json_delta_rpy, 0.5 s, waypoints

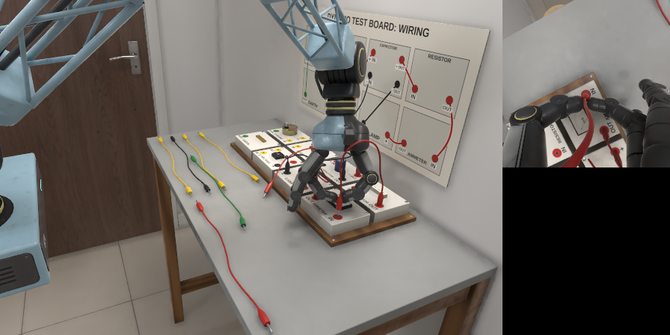R 718 -139 81, -14 -30 -94, -84 55 -5, 4, tips 0 -16 159, 30 95 176, 0 11 160, -30 95 176. Camera 241 -652 503, 42 79 -46, 89 -46 0

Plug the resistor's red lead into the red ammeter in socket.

{"arm": {"position": {"x": 0.8, "y": 0.8, "z": -7.8}, "rotation": {"roll": 0.0, "pitch": 0.1, "yaw": 0.0}, "grip": 0.00, "thumb": {"thumb_x": 0.0, "thumb_y": 11.0, "thumb_z": -7.0}, "index": {"index_x": 0.0, "index_y": 0.1, "index_z": -0.1}, "middle": {"middle_x": 0.0, "middle_y": -16.0, "middle_z": -10.0}, "ring": {"ring_x": 0.0, "ring_y": 0.1, "ring_z": -0.4}}}
